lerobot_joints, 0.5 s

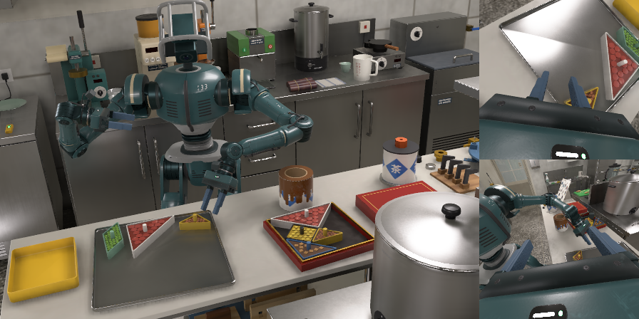R joints 55 43 -18 97 -51 87 -49, 431 -154 385, -13 96 -24, 98 16 10, 110. L joints 70 44 -79 103 -125 54 31, 567 109 117, 56 -36 -75, -55 -84 -1, 40. Torso joints 425. Base. Camera 2067 320 1008, -90 -6 -43, -4 100 -6
{"right_j1.pos": 54.9, "right_j2.pos": 42.5, "right_j3.pos": -18.4, "right_j4.pos": 96.7, "right_j5.pos": -51.0, "right_j6.pos": 87.3, "right_j7.pos": -48.8, "right_grip.pos": 100, "left_j1.pos": 70.4, "left_j2.pos": 43.6, "left_j3.pos": -78.9, "left_j4.pos": 103.2, "left_j5.pos": -125.1, "left_j6.pos": 53.6, "left_j7.pos": 31.3, "left_grip.pos": 36, "t1.pos": 425.0, "forward.pos": 0.0, "left.pos": 0.0, "turn_left.pos": 0.0}

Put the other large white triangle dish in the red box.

{"right_j1.pos": 54.5, "right_j2.pos": 42.6, "right_j3.pos": -18.3, "right_j4.pos": 96.8, "right_j5.pos": -51.1, "right_j6.pos": 87.3, "right_j7.pos": -49.1, "right_grip.pos": 100, "left_j1.pos": 70.4, "left_j2.pos": 24.3, "left_j3.pos": -81.0, "left_j4.pos": 98.4, "left_j5.pos": -136.7, "left_j6.pos": 60.5, "left_j7.pos": 44.5, "left_grip.pos": 36, "t1.pos": 427.1, "forward.pos": 0.1, "left.pos": -0.3, "turn_left.pos": 0.0}
